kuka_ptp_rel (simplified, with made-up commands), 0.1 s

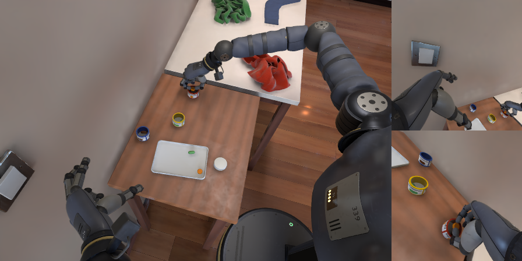R joints 77 80 -95 89 88 -35 -1, 541 -486 836, 0 0 -100, 99 17 0, 5, tips 17 31 107, 18 59 108, 7 44 67, -10 42 60, -21 40 55. L joints 63 34 -35 97 -102 59 -129, 609 58 1145, -3 -83 -55, -97 15 -17, 96, tips 15 12 123, 24 -105 124, 6 -106 125, -10 -40 66, -22 -39 60. Torso joints 648. Base. Camera 431 221 1628, 6 -54 -84, -98 -20 6

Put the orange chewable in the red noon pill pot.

R: GRIP(1.4)
